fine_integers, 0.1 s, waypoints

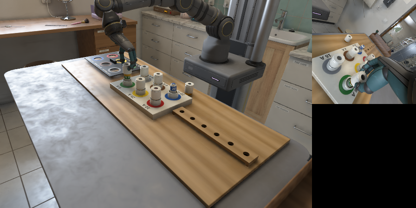R 571 -2 111, 0 0 -100, -13 99 0, 27, tips 13 19 104, 20 58 105, 5 58 105. Base. Camera 967 650 408, -55 -66 -52, -79 62 4
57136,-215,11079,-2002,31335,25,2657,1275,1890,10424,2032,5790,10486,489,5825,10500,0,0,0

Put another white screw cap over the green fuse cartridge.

57121,-206,10084,-1860,31364,55,1249,1390,3778,9922,1927,5011,10293,464,4852,10128,11,15,0
